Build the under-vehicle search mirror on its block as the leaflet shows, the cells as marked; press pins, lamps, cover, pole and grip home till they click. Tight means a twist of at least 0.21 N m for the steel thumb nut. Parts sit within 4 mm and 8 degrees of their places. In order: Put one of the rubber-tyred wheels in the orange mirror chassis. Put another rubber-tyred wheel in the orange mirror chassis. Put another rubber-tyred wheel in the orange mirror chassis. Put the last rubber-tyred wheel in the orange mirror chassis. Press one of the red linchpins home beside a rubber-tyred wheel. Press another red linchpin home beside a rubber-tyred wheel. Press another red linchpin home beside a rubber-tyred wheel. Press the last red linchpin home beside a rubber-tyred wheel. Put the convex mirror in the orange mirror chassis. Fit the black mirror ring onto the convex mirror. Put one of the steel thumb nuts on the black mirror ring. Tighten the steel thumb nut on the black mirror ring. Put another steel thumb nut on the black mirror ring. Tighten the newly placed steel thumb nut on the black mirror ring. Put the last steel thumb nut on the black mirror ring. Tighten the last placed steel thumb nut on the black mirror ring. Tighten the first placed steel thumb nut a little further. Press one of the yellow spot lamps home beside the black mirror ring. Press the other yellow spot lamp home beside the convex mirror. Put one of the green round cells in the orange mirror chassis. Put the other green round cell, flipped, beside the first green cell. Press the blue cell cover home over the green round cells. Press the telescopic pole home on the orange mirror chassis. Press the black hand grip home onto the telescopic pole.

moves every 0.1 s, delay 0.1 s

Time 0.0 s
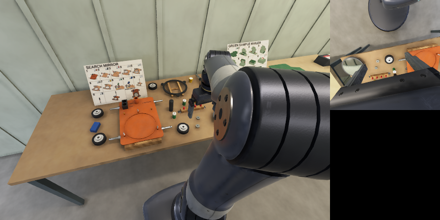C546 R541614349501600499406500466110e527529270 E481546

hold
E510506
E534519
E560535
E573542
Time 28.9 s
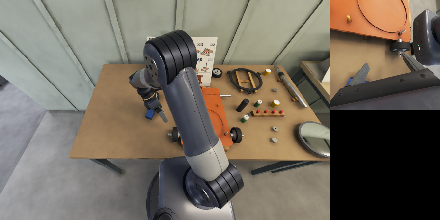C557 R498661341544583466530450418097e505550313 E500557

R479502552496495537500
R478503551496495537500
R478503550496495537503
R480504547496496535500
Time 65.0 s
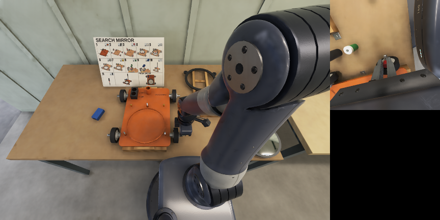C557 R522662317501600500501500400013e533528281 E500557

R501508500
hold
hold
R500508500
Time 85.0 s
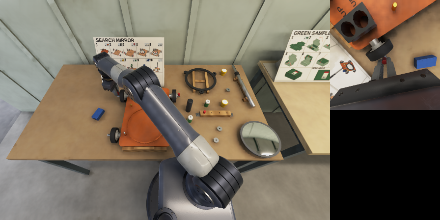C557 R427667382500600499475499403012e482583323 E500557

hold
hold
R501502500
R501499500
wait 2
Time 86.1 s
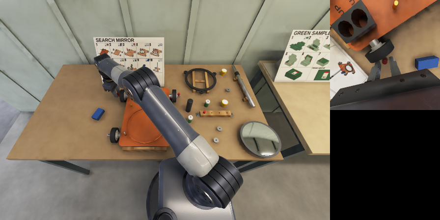C557 R427668382500600499475499403026e482584323 E500557

hold
hold
hold
R500500499
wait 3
R501483499
R505465499500501500500
R518456496500505500500
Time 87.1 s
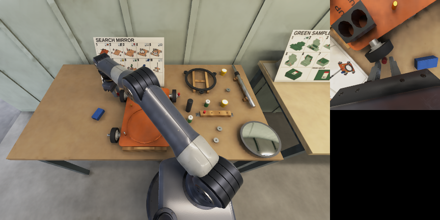C557 R427666381501600499475499403026e482582322 E500557

R534459493500510500500
R549466490500514500500
R559475487500516500503
R564483486500518499500
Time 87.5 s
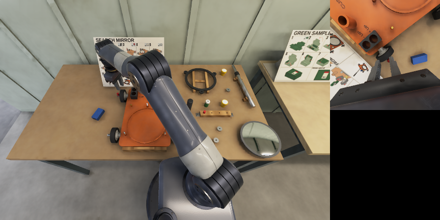C557 R440648379500600500463500407026e492563317 E500557

R565488486500519499500
R566492486499518499500
R566494486499518500500
R565497486500519500500
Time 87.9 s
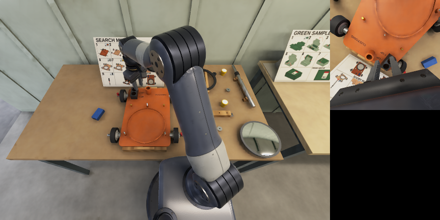C557 R468642373500600500439500421029e509546309 E500557

R566500486500519499503
R565502486500519499500
R565504487499519499500
R566506486499518499500
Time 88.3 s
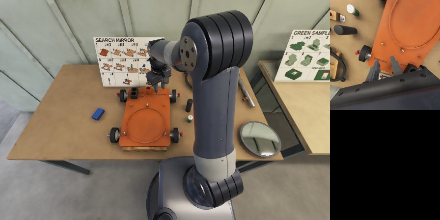C557 R497642367500600500419500441032e523537301 E500557

R566508487500518499500
R565511487500519499500
R564515487500519499503
R562520487500518499500
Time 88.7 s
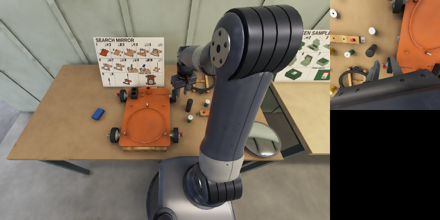C557 R525645362500600499406500466032e534533297 E500557

R560525487500517499500
R552531490500515499500
R542534492500511499500
R527532495500507500500
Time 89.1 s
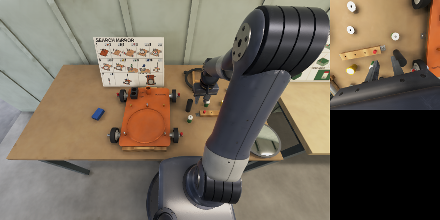C557 R550655356500600499400500491035e544534300 E500557

R513527498500504500500
R504516500
R501505500
hold
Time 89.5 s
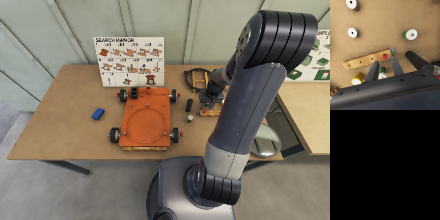C557 R557666355500600499400500499035e548539307 E500557

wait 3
R500501500
R500501501
hold
hold
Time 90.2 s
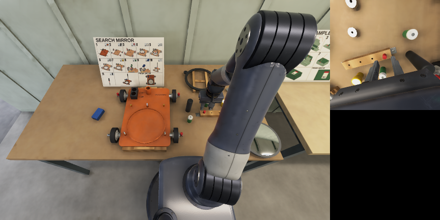C557 R557666355500600499400500498035e548539307 E500557

hold
R500510499
R500519499
R500521499
R500516499
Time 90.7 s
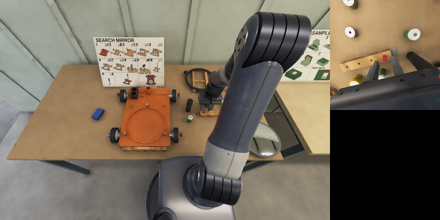C557 R557670355500600499400500498035e549541310 E500557

R500509500
hold
hold
R500500500500500500465
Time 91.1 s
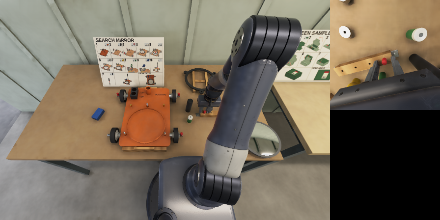C557 R557675355500600499400500498035e549543313 E500557

hold
hold
hold
hold
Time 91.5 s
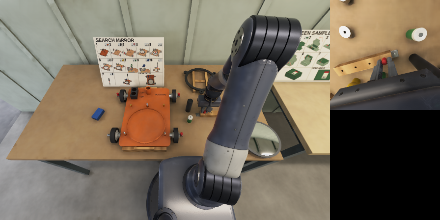C557 R557675355500600499400500498014e549543313 E500557

hold
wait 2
R500486499
R500470500
R495459501500498500500
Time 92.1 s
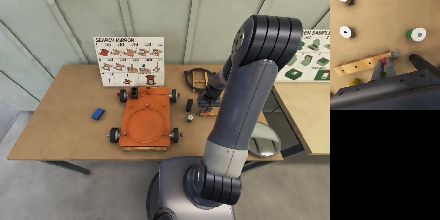C557 R557672355500600499400500498012e549542311 E500557

R489453504500496500500
R476451509500493500500
R463454513499489500500
R452461515499486500500
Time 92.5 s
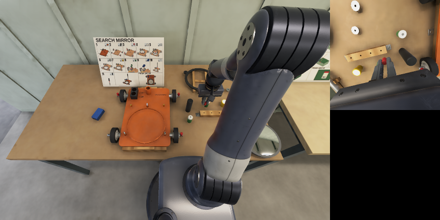C557 R552653357501600500400501492012e544534298 E500557

R446469514500484501500
R441476511500483501500
R438481507500483500500
R435485502500483500500
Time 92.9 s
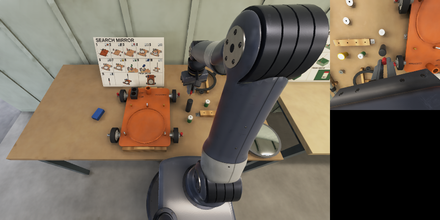C557 R529638363501600499405501470012e536532294 E500557

R435489498500483501500
R436493494500483501500
R436496490500483501500
R436498485499483501500
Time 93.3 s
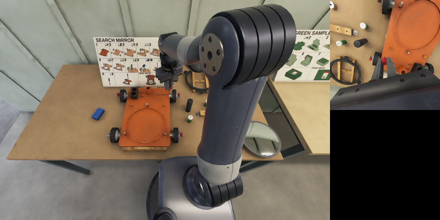C557 R501632362502600500415501447012e527532293 E500557

R437501481499483501500
R438503476500483501500
R440506472500483501500
R443508469500484501500
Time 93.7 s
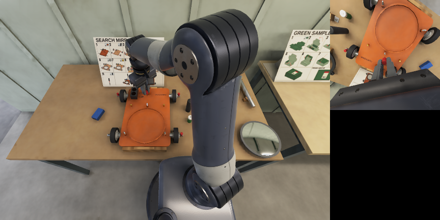C557 R474632354502600500432501427012e516534293 E500557

R445511467500484500500
R448514463500484500500
R451518460499485501500
R455523459499485501500
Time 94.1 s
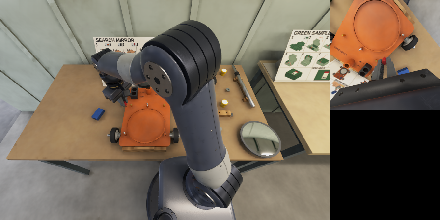C557 R450636339502600500452501413012e505537290 E500557

R459528459500486501500
R467533463500488501500
R476536470500491501500
R485534481500495500500
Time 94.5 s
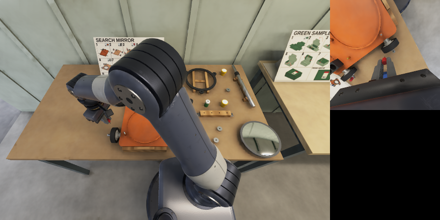C557 R432648322502600500471501404012e493542287 E500557

R493527490500498500500
R499515497
hold
hold
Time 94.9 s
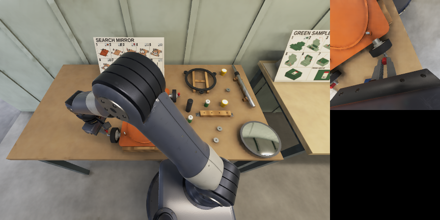C557 R428659316502600500475501403012e486547287 E500557

hold
R500500500
R500501500
R500506500499499500500
R500512501
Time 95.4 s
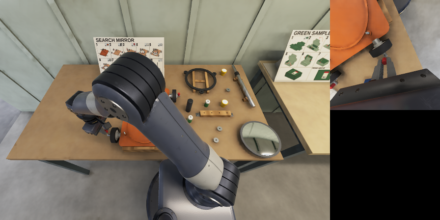C557 R428659317501600500475501403012e486547287 E500557

R500514501500500501500
R500512500
R501507500
hold
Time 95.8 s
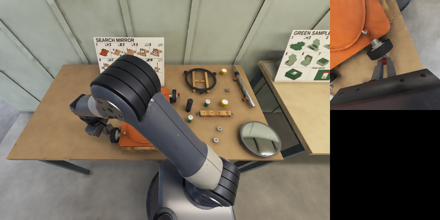C557 R428665317501600500476500403012e484549288 E500557

hold
R500508500
R500513500
R500514500
R500512500
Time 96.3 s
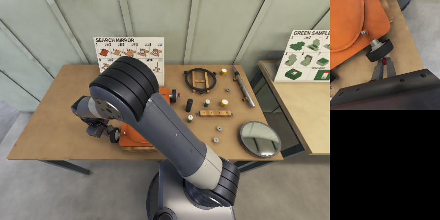C557 R428667317501600500476500403012e483550289 E500557

hold
hold
R500504500
R500502500
hold
hold
R500500500
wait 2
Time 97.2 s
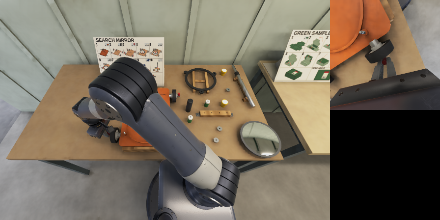C557 R428668317501600500476500403012e482551289 E500557

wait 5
R501500500500500500514
hold
hold
hold
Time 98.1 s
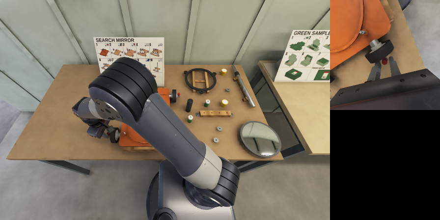C557 R428668317501600500476500403026e482551289 E500557

hold
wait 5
R501485500
R504470503499501500503
R516468518497505499500
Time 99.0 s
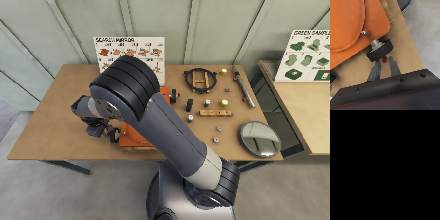C557 R428664317501600500476500403026e484550289 E500557

R530476533495510498500
R540484540493513498500
R545490541492515498503
R549493541491515498500
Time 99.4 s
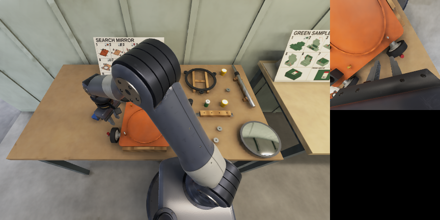C557 R442654331503600491461493408032e493545294 E500557

R550493538491515499503
R553494534491516500500
R554495531491516500500
R556496528491516501500
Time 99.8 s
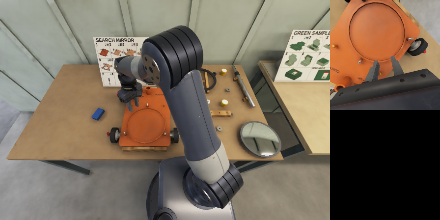C557 R464651347500597477440481422035e504545304 E500557

R557497526491517502505
R559497522491517503500
R560497519491517504500
R560498514492517506500
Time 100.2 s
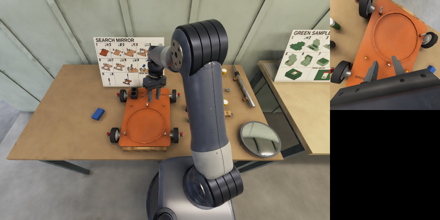C557 R488649358488593465424469443040e518545313 E500557

R561498512492518507505
R560498508493518507500
R561498506494518508503
R560498502494518508500
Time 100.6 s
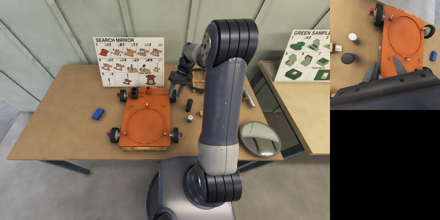C557 R514648363468586460416455470048e535546318 E500557

R561499499495519509500
R561499496496519510500
R560499493497519511505
R559500490499519511500
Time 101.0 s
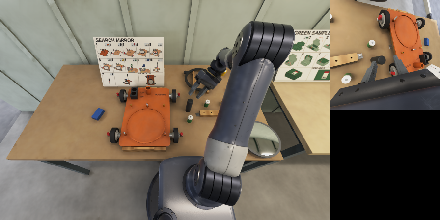C557 R541648362445576467419441498053e553548319 E500557

R559500486500520511503
R558500483501520511500
R557500480502520511503
R555501477503520511500
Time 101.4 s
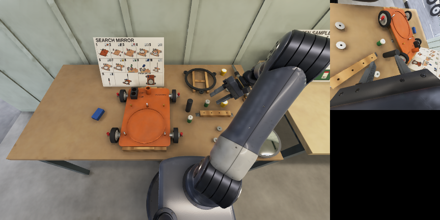C557 R566647356425565488434428521059e573551313 E500557

R555502474504521510503
R554502471506521510500
R552502468507521509500
R550503465507521508500
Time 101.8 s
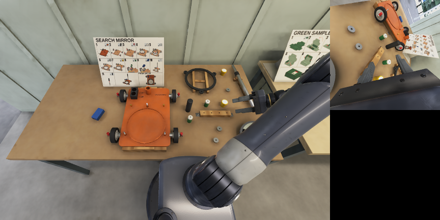C557 R590648345416552517455417533062e591555302 E500557

R549503462508521508505
R546504459509521507500
R543505456510521506500
R540505454510521505500
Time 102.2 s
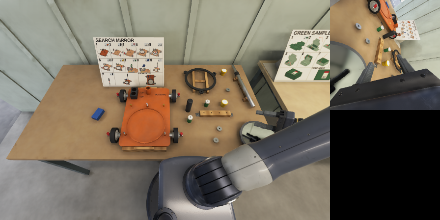C557 R611649328422538550476408532067e606560285 E500557

R538507452510521504505
R534508449511521502500
R531510448511521501500
R526513450509519501500
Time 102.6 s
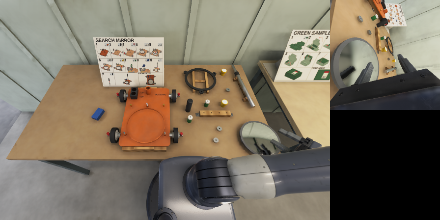C557 R627652307441523577490403522072e615566263 E500557

R520516456508516500503
R513517469506512500500
R507516482503507500500
R503511492501503500500
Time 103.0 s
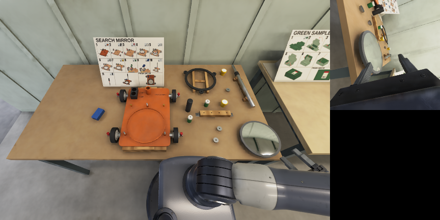C557 R635658290459514590495401513075e619575245 E500557

hold
hold
hold
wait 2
R499500501
